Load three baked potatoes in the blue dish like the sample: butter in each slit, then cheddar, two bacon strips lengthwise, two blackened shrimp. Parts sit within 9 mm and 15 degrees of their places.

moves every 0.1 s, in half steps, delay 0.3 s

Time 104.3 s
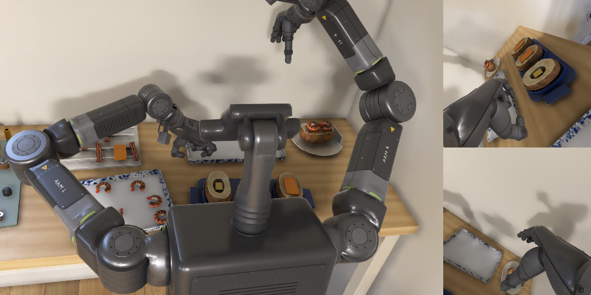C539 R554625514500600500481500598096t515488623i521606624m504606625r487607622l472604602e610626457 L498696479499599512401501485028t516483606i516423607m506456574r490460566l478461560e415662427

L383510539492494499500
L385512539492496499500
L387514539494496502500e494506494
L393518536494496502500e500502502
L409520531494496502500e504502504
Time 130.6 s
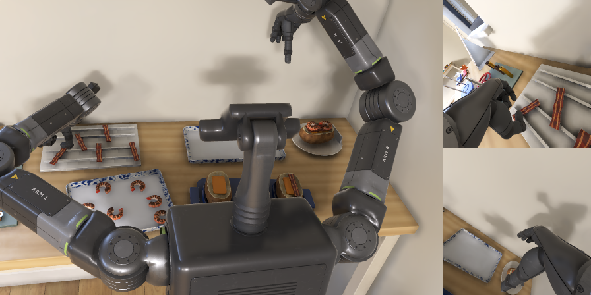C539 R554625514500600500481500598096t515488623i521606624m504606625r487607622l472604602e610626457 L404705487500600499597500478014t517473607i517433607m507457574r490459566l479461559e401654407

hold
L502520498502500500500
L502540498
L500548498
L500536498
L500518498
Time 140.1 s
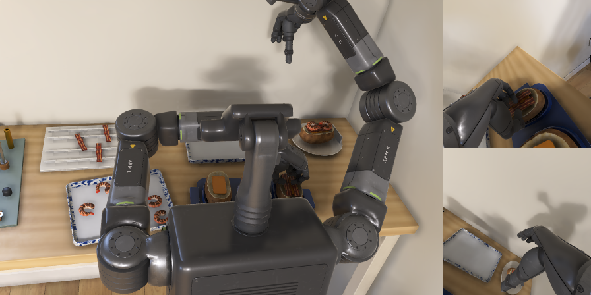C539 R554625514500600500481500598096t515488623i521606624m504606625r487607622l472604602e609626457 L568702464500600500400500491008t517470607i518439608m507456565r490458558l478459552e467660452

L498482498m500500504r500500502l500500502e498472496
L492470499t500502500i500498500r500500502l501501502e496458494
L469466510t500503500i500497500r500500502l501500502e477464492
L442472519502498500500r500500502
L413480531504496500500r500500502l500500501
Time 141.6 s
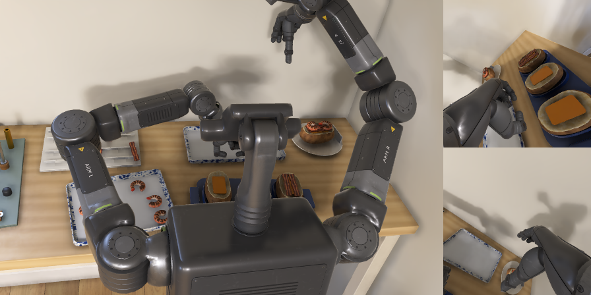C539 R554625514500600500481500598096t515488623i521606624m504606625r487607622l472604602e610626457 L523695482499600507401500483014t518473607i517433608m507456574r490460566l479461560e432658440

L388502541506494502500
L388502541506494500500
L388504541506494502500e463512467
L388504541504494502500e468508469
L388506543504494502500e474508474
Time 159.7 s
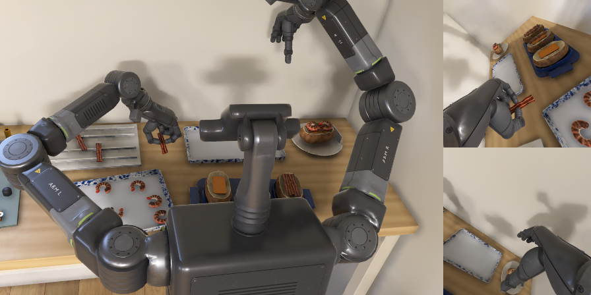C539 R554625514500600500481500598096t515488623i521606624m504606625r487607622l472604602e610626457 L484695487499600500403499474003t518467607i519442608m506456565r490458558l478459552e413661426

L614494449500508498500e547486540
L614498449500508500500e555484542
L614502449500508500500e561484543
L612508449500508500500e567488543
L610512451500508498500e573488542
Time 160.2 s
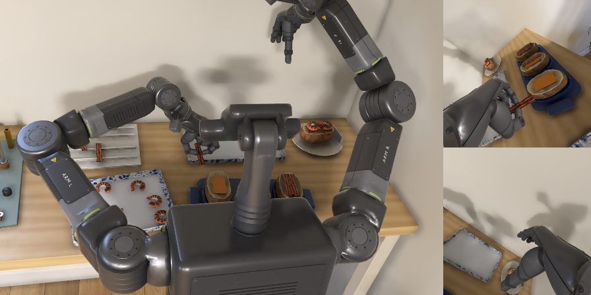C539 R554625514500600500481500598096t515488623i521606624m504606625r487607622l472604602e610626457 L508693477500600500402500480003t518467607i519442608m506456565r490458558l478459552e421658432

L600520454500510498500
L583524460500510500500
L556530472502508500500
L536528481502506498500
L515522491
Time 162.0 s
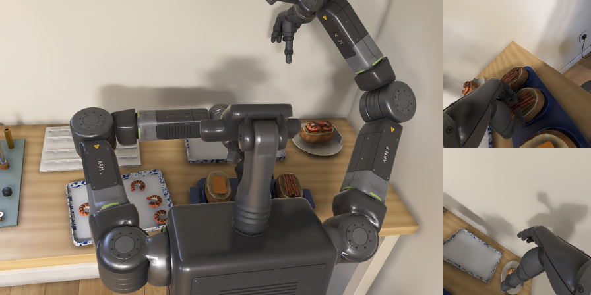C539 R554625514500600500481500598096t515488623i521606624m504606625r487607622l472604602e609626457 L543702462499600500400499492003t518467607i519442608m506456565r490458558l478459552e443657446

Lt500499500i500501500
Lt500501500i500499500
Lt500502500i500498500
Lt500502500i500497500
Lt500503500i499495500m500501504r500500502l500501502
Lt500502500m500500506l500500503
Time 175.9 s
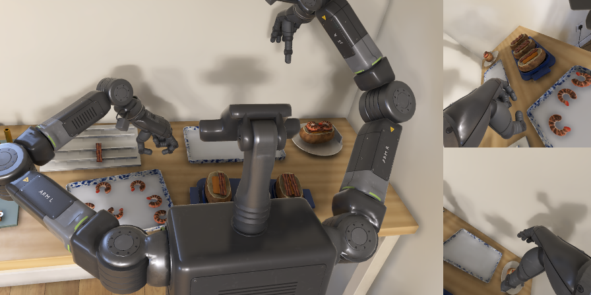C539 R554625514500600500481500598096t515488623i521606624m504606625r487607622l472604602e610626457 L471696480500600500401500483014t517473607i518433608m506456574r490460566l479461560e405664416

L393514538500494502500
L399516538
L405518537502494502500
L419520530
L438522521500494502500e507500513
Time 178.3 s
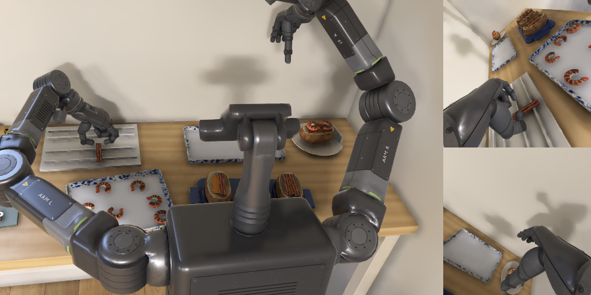C539 R554625514500600500481500598096t515488623i521606624m504606625r487607622l472604602e610626457 L433707494500600500403500476014t517473607i518433608m506456574r490460566l479461560e405668416

L502506498
hold
Lt500497500i500503500
Lt500495500i500506500
hold
Lt500497500i501506500
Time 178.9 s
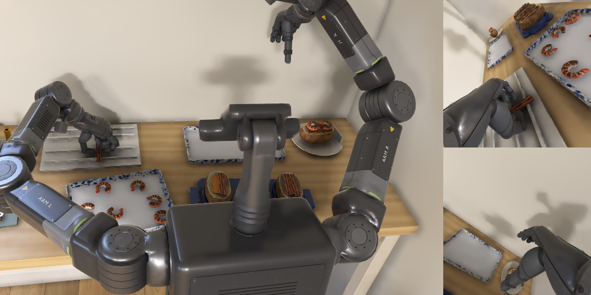C539 R554625514500600500481500598096t515488623i521606624m504606625r487607622l472604602e610626457 L433714494500600500403500476014t517473607i518433608m506456574r490460566l479461560e405672415

Li501506500
Lt500498500i501506500
Lt500502499i500501499
Lt500499498i500502497m500500498r500500499l500499498
Lt501497498i501503497m500500497r500500497l501500497
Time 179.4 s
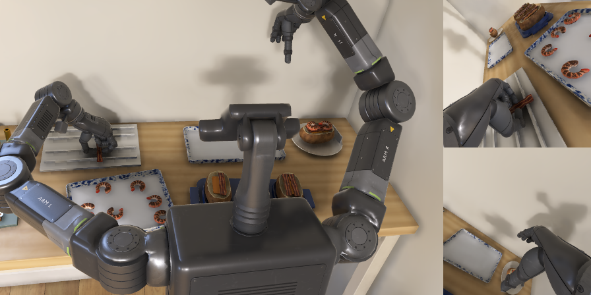C539 R554625514500600500481500598096t515488623i521606624m504606625r487607622l472604602e610626457 L433714494500600500403500476004t517468607i518442609m506456574r490460566l479461560e405672415

L502490498t501496499m500500497l501500497
L502482498m500500497r500500497l500500497
L502470498i500504499m500500497r500500497
L502462498m500500497r500500497l500500498
L502456498m500500497r500500497l501499498
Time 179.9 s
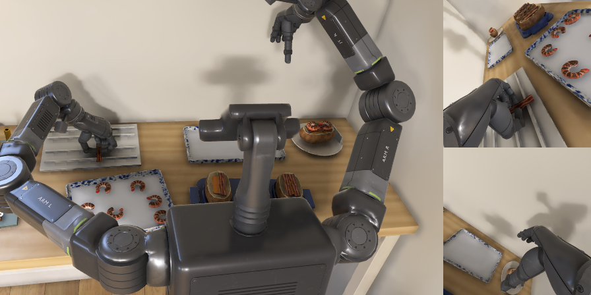C539 R554625514500600500481500598096t515488623i521606624m504606625r487607622l472604602e610626457 L433714494500600500403500476004t518467606i519442608m506456571r490460563l479461557e405671415

L502456498
L500468498i501504498m500500497r500499498l500499498
hold
hold
L502496498t499498498m500499499r499499499l500499499
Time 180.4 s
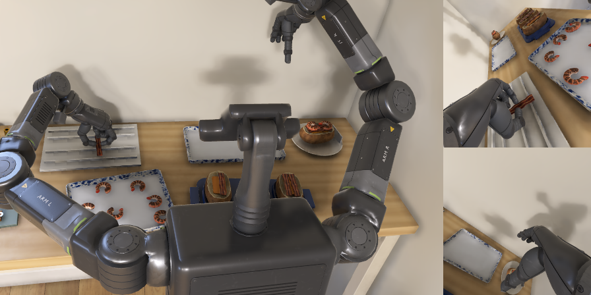C539 R554625514500600500481500598096t515488623i521606624m504606625r487607622l472604602e610626457 L433705494500600500403500476003t518467607i518442608m507456567r490460559l479460554e405668416

hold
L510490495e500490500
L523476490500502500500
L546466480500504500500
L570462472
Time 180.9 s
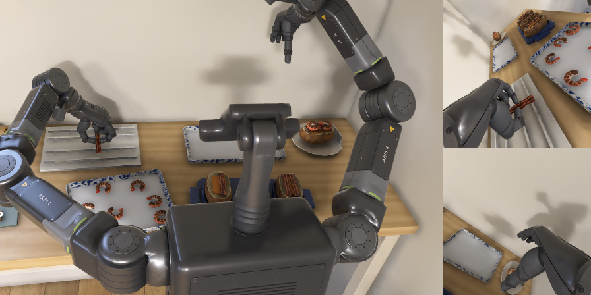C539 R554625514500600500481500598096t515488623i521606624m504606625r487607622l472604602e610626457 L433704494500600500403500476004t518467606i519442608m507455564r490458557l478459552e405668416

L591466463500504500500
L604470456500506500500
L610476455500506500500e498490496
L614482453500506498500e502488502
L616484453500506498500
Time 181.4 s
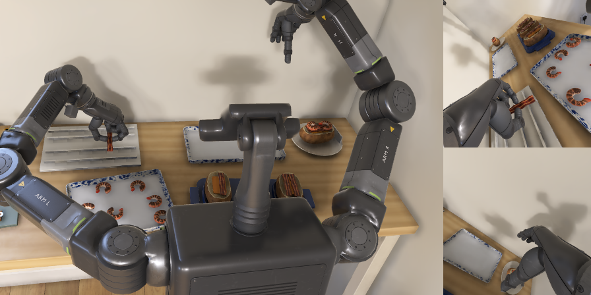C539 R554625514500600500481500598096t515488623i521606624m504606625r487607622l472604602e610626457 L447697489500600500402500479004t518467606i519442608m507455564r490458557l478458552e404665414

L616488451
L614490453500504500500
L614494453500506500500e522488530
L614496453500506498500e527486534
L614500453500506498500e531488539
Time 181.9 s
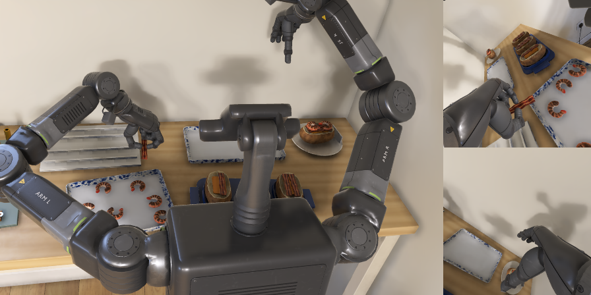C539 R554625514500600500481500598096t515488623i521606624m504606625r487607622l472604602e609626457 L473694478500600500401500483004t518467606i519442608m507455564r490458557l478458552e406663417

L614504453500504498500e537490543
L612510453500506500500e542490548
L606514456e546492548
L594522459500506500500e547496544
L573528468e537504535
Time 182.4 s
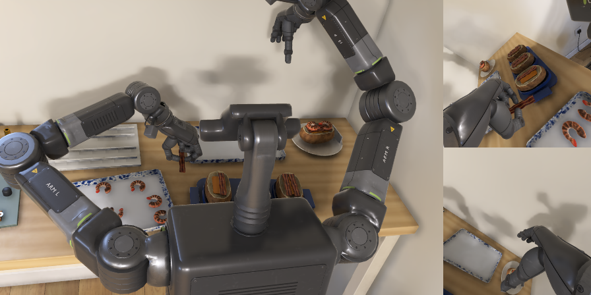C539 R554625514500600500481500598096t515488623i521606624m504606625r487607622l472604602e609627457 L500694467500600500401500487004t518467606i519442608m507455564r490458557l478458552e414660426

L548530478500504498500e528510524
L523526488e515512513
L510516495500502498500
L502508498
hold
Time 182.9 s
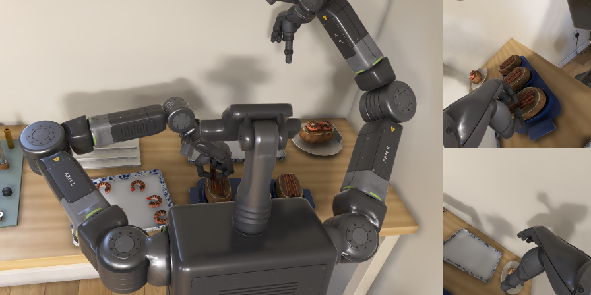C539 R554625514500600500481500598096t515488623i521606624m504606625r487607622l472604602e609627457 L517699460500600500400500491004t518467606i519442608m507455564r490458557l478458552e421659433

hold
L498498498
hold
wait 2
L498498498
hold
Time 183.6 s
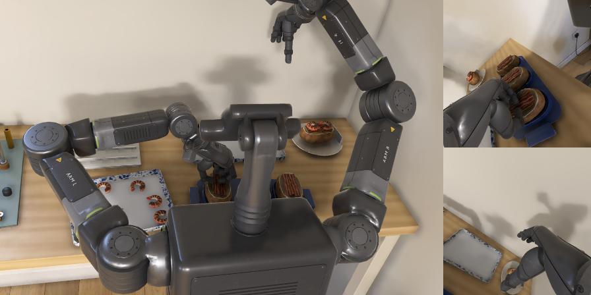C539 R554625514500600500481500598096t515488623i521606624m504606625r487607622l472604602e610626457 L518702460500600500400500492004t518467606i519442608m507455564r490458557l478458552e422661433

hold
L498498498
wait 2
Lt500499499r500499500
Li500501500r500499500
Lt500501500i500499500r500501500
Lt500502500i500498500r500501500
Lt500503501i500498500
Lt500504500i499494500m500501504r500500502l500501501
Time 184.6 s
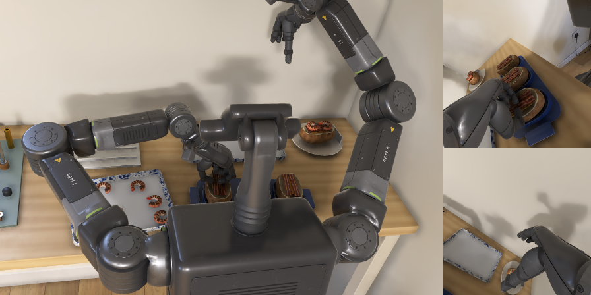C539 R554625514500600500481500598096t515488623i521606624m504606625r487607622l472604602e610626457 L518702460500600500400500492004t518467606i519441609m507455564r490458557l478458552e421661433

Lt500501500i499496499m500501507l500500503
Lm500501507r500501506l500501504
Lm500500505l500501502
L500486496m500500503r500500502l501502504
L498470496r500500502
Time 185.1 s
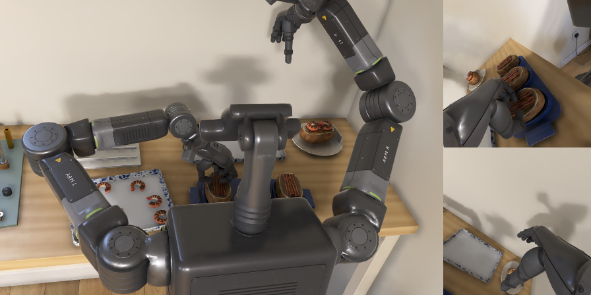C539 R554625514500600500481500598096t515488623i521606624m504606625r487607622l472604602e610626457 L518702460500600500400500492010t518471607i518436608m507456569r490459559l478459554e421661433

L496448498m500500501r500500502
L490432497r500500502l500500502
L476418494r500500502e491462485
L459412489m500500501r500500501e480462474
L441420485e465470461
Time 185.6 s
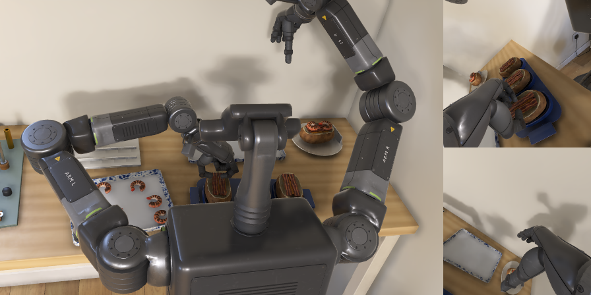C539 R554625514500600500481500598096t515488623i521606624m504606625r487607622l472604602e610626457 L517694460500600500400500492009t518470607i518436608m507457574r490460565l479461559e421658433

L431438482
L435464485
L449486488
L470500494
L486504497
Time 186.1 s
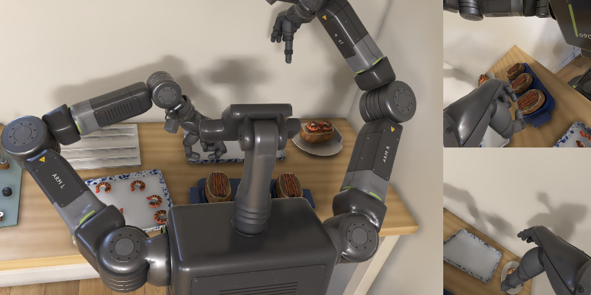C539 R554625514500600500481500598096t515488623i521606624m504606625r487607622l472604602e610626457 L505678457501600501400501492009t518470607i518436608m507457574r490460566l478461560e414652424

hold
hold
hold
B499500500
B491498500
B477494501
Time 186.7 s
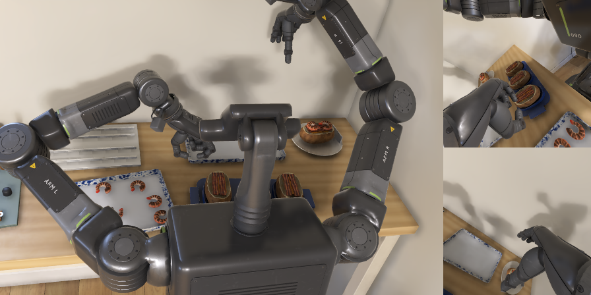C539 R554625514500600500481500598096t515488623i521606624m504606625r487607622l472604602e610626457 L501679456500600500400500492009t518470607i518436608m507457574r490460566l478461560e411653422

B461489502
B450486502
B445485502
B447486502
B455488502
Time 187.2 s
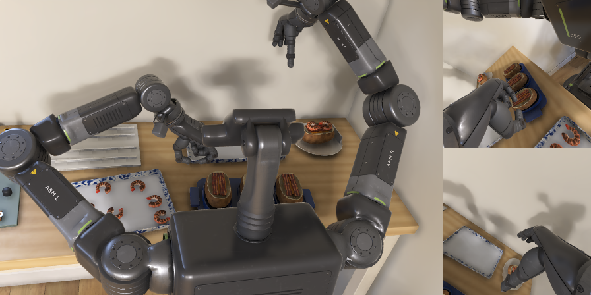C539 R557626505500600499481501598096t515488623i521606624m504606625r487607622l472604602e616626444 L505679447501600500400501491009t518470607i518436608m507457574r490460566l478461560e417653409

L495502508 B470492501
B486496500
hold
hold
hold
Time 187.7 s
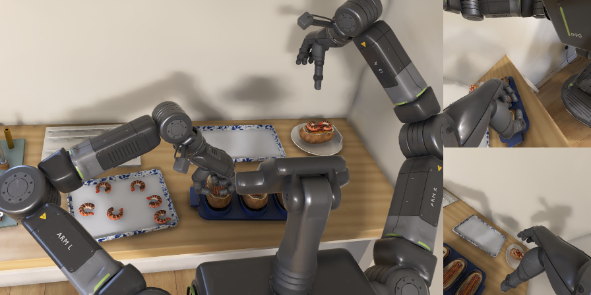C539 R568625482500600500480500598096t515488623i521606624m504606625r487607622l472604602e624627426 L516678424500600501400500491009t518470607i518436608m507457574r490460566l478461560e426653390

hold
hold
hold
hold
hold
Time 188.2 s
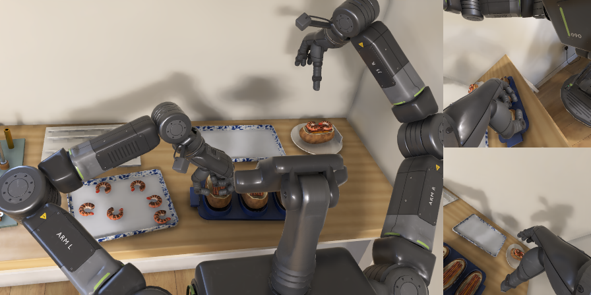C539 R567625484500600500480500598096t515488623i521606624m504606625r487607622l472604602e624626427 L515679426500600500400500491009t518470607i518436608m507457574r490460566l478461560e426653390

hold
hold
hold
Lt500501501i500499502
Lt500506508i498492510
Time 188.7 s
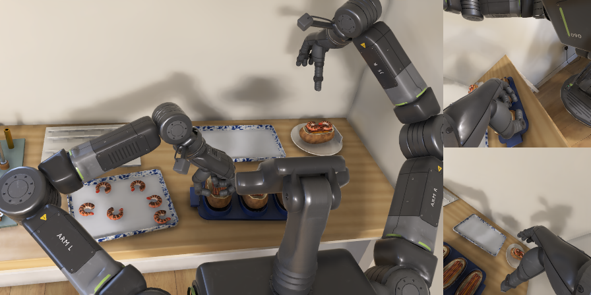C539 R568625484500600500480500598096t515488623i521606624m504606625r487607622l472604602e624626427 L515679426500600500400500491009t518470607i518436608m507457574r490460566l478461560e426653390

Lt501517516i497477517
Lt499531515i498469513
Lt498533508i500471504
R500498498 Lt499523501
Lt498511498i500493498
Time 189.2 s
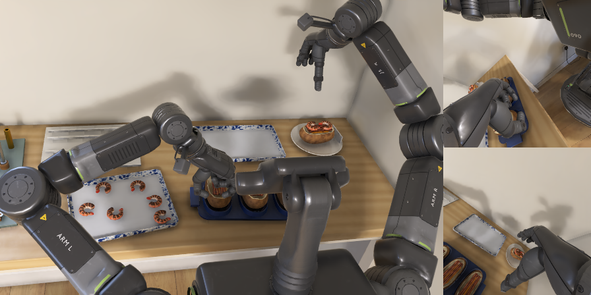C539 R568625483500600500480500598096t515488623i521606624m504606625r487607622l472604602e624626427 L515679425500600500400500491030t518482620i515418624m507457574r490460566l478461560e426653390

Li500498499
hold
L492494501t500493502i500503501
L477484508t500487502i500508501
L454480520t500487501i500511500
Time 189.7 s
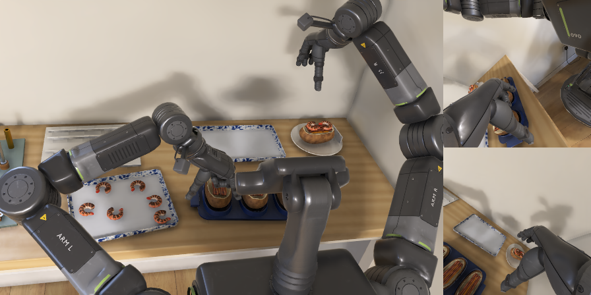C539 R568625483500600500480500598096t515488623i521606624m504606625r487607622l472604602e624626427 L515679425500600500400500491070t515512623i515398625m507457574r490460566l478461560e426653390

L429486532t500490499i500507499
L408498541500498500500t500492499i500503498
L394506546t500489500i500506499
L390512547t500494500i500510500e476518470
L390516549t500495500i500505500e480514472
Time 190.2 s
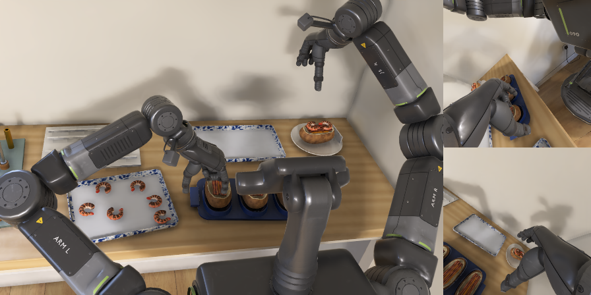C539 R568625483500600500480500598096t515488623i521606624m504606625r487607622l472604602e624626427 L506676430501600500400501491047t515496624i515411626m507457574r490460566l478461560e423655386

L390522549500498502500t500501500
L392524548t500496500i500504500m500500499r500500499l501500499
L392530548t500501500i500502500m499500500r500500501l501500500
L394534548t500498500i500503500r500500501
L398538548i499500500
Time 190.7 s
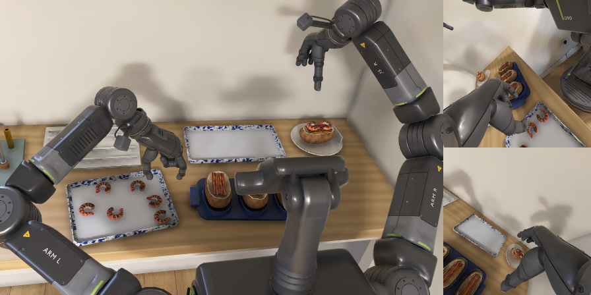C539 R568625483500600500480500598096t515488623i521606624m504606625r487607622l472604602e624626427 L482679440501600500401501490036t515488624i515418625m507457574r490460566l478461560e419659381

L400544546t500499500i500499500e507510513
L404552545500498502500i500499500
L415560537m501500500
L434562529
L456556519
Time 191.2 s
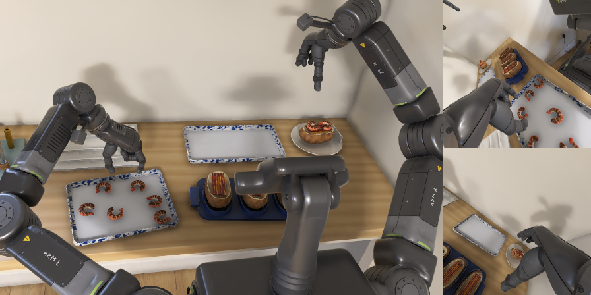C539 R568625484500600500480500598096t515488623i521606624m504606625r487607622l472604602e624626427 L457688452501600500401501489033t515486624i515420625m506457574r490460567l479461560e418663382

L479540510
L492524503
hold
L502502498
L502498498
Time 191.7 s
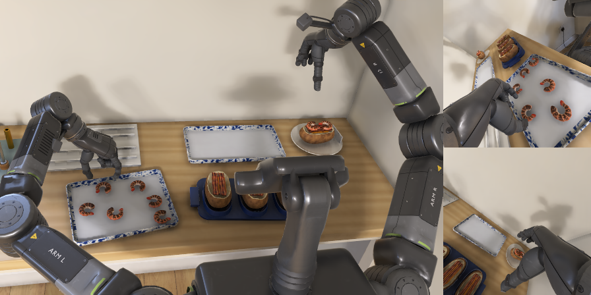C539 R567625484500600500480500598096t515488623i521606624m504606625r487607622l472604602e624626427 L443702459500600499401500488033t515486624i515420625m507457574r490460567l479461560e420668385

hold
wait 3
L504496498
L506496498
hold
hold
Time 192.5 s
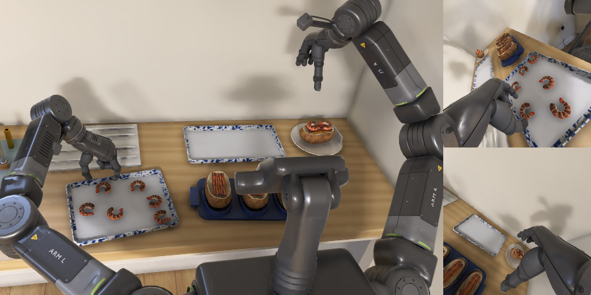C539 R568625483500600500480500598096t515488623i521606624m504606625r487607622l472604602e624626427 L442703459500600500401500488033t515486624i515420625m507457574r490460567l479461560e420668385

hold
L500520498
L500542498502502500500
L498552498
L500538500e498512498
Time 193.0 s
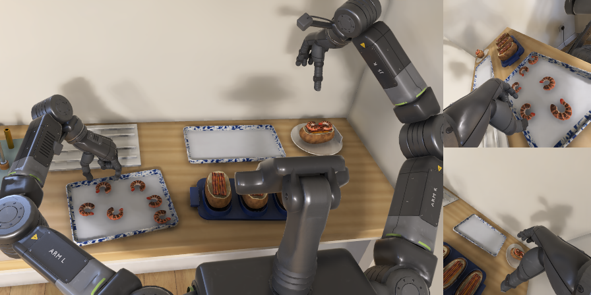C539 R568625483500600500480500598096t515488623i521606624m504606625r487607622l472604602e624626427 L443704459500600500401500488033t515486624i515420625m507457574r490460567l479461560e420668385

L502518498
L502506498
hold
Lt500497500i500503500
Lt500495500i500505500
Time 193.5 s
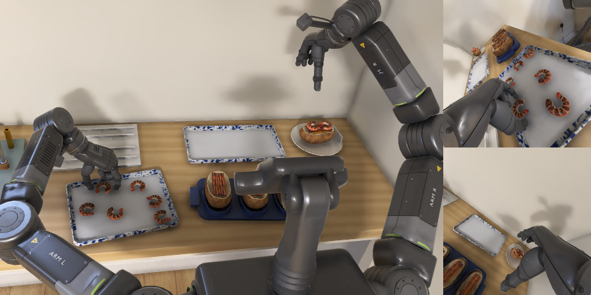C539 R567625484500600500480500598096t515488623i521606624m504606625r487607622l472604602e624627427 L443712459500600500401500489033t515486624i515420625m507457574r490460567l479461560e420671384

Li500505500
Lt500496500i500505500
Lt500496500i500505500
Lt500496500i500505500
Lt500501500i500501500
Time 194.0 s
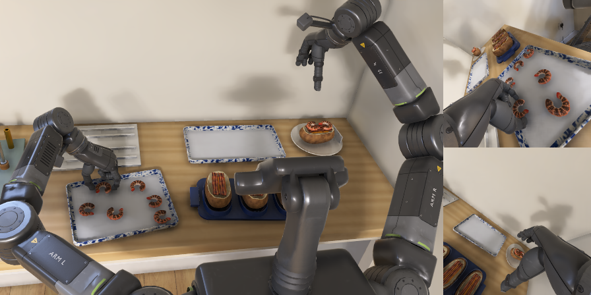C539 R567625483500600500480500598096t515488623i521606624m504606625r487607622l472604602e624627427 L442712459500600500401500489026t515482624i515425625m507457574r490460567l479461560e420671384

Lt500496499i500505499m500500499r500500499l500500499
Lt501491498i501509498m500500497r500500497l500500497
hold
L502494498t500491499i501509499m500500497r500500497l501500497
L502486498m500500497r500500497l501499497
L502472498m500500497r500500497
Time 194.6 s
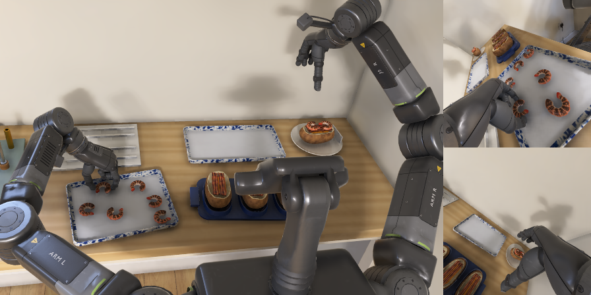C539 R568625483500600500480500598096t515488623i521606624m504606625r487607622l472604602e624627427 L442712459500600500401500489021t515479624i515429625m507457572r490460564l479461558e420671384

L502452498i501508498m500500497r500500497l500500498
L502442498t501492498m500500497r500500497l500500498
L502454498
Lm500500497r500499498l500499498
hold
